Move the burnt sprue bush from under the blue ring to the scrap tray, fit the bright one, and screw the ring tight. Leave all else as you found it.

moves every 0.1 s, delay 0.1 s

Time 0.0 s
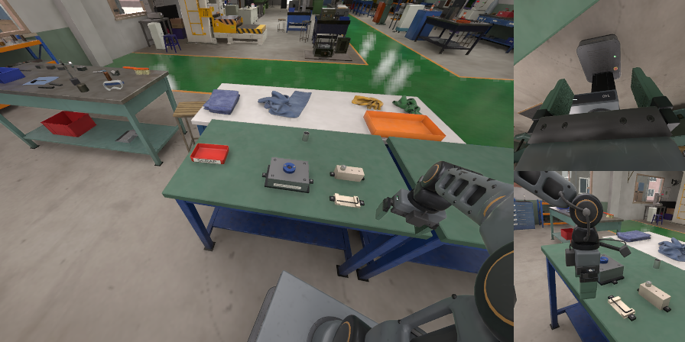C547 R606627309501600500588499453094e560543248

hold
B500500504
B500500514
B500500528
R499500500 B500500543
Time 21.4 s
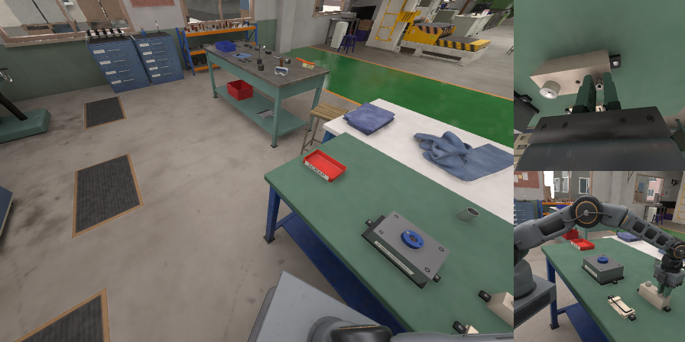C547 R699659245500600500557500418016e620583240

R499490500
R498484502
R496480505500502500500
R488479512500505500500
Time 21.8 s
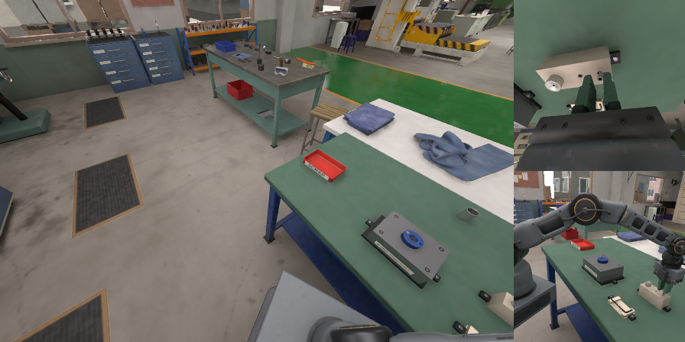C547 R699656245500600500557500418016e619581240

R479482520500508500500
R471486529500512500500
R466489534500514501500
R464490536500515501500
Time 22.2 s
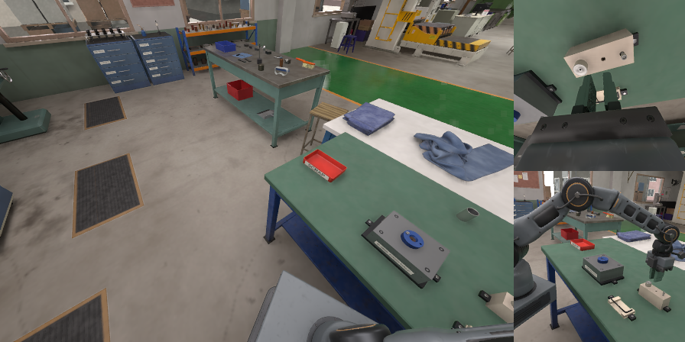C547 R691648253501600500547499412016e612572243

R464490537500516500500
R463491537500515500500
R463493537500514501500
R463496537501513501500
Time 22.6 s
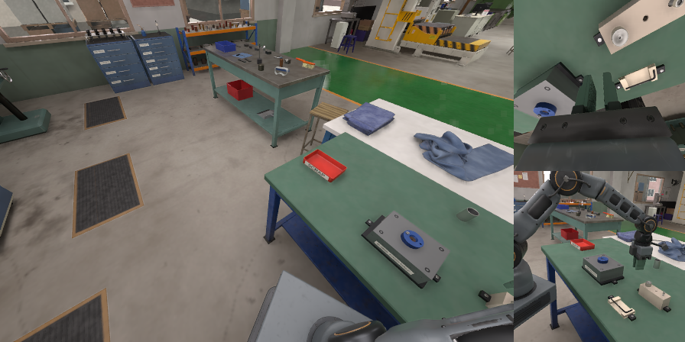C547 R675644269501600499526499403016e600561249

R463498537501513501500
R462499537500513500500
R463500537500513500500
R463500537500513501500
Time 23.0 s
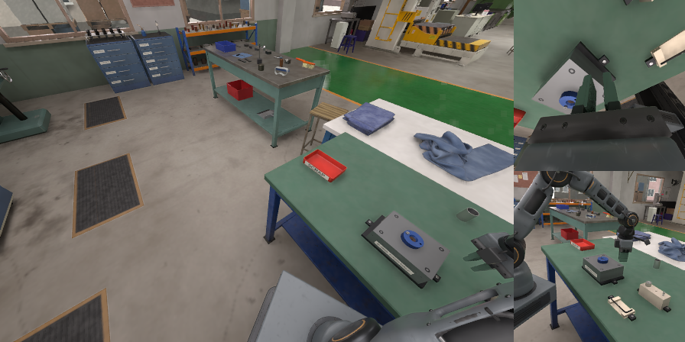C547 R657643286501600500504500400016e591555254

R463500537500512501500
R464501535500511500500
R467503533500509500500
R472505528500506501500
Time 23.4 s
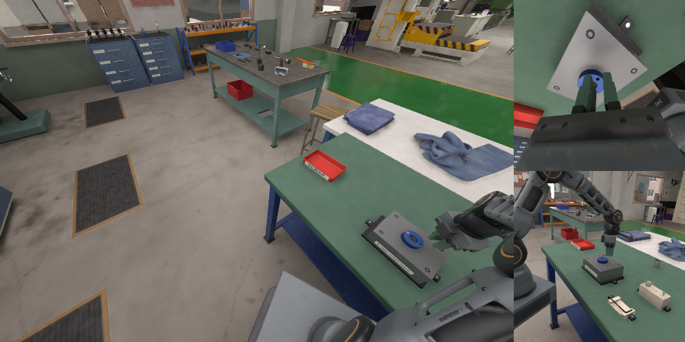C547 R642644302501600500487500401016e583553258

R477508523
R484510516501501500500
R490511511
R495512505
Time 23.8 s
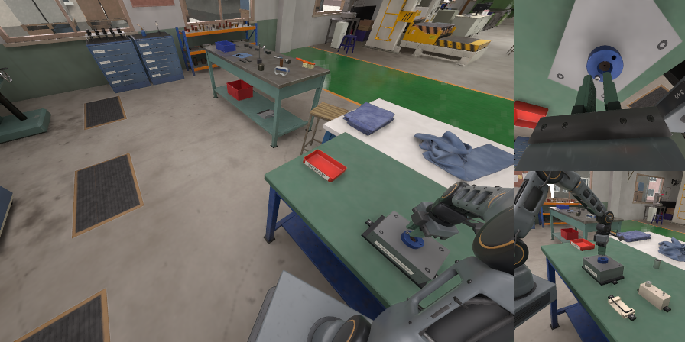C547 R633647311500600500483500401016e580553262

R498512501
R500509500
R501505500
hold
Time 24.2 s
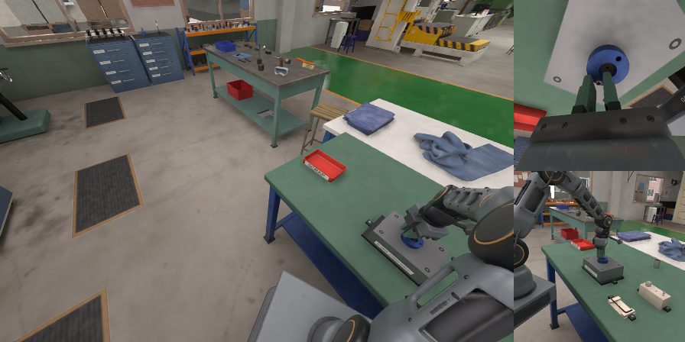C547 R632651311500600500483500401016e581554264

hold
hold
R500500500500500500485
hold
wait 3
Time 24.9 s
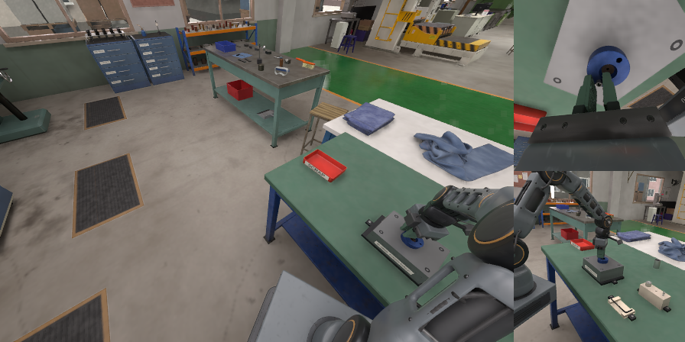C547 R632652311500600500483500401010e582554264

hold
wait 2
R500500500500478500500
R500500500500457500500
R500500500500448500500
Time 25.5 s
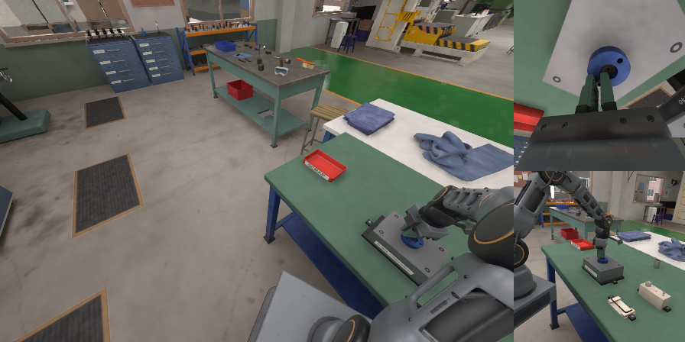C547 R632652311500600500486500401008e582554264

R500500500500451500500
R500500500500469500500
R500500500500488500500
hold
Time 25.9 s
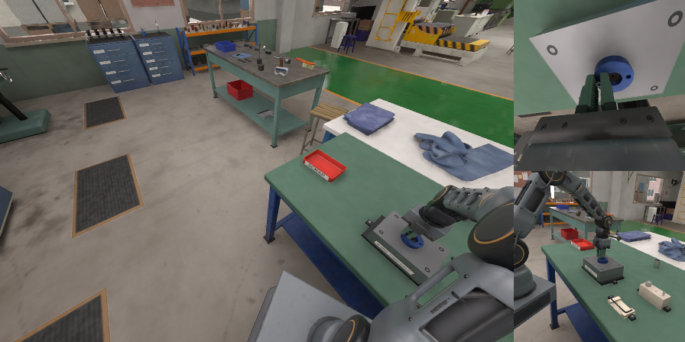C547 R632652311500600500554500416008e582554265

hold
R500500500500500500510
R500500500500500500507
hold
hold
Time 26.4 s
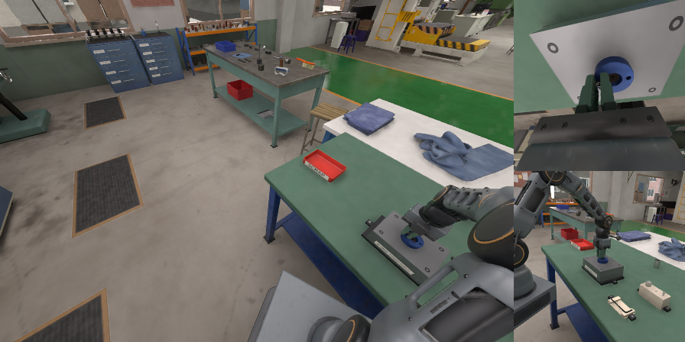C547 R632652311500600500558500418008e582554265

hold
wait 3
R497500504
R496500507
R503500510
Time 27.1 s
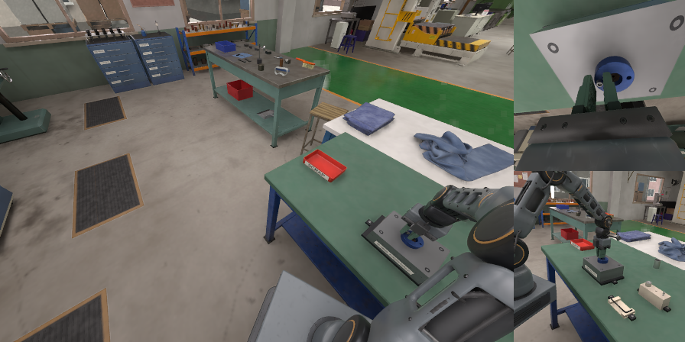C547 R631652312500600500557500418015e582554265

R510500512
R513500504
R510500493
R500500487
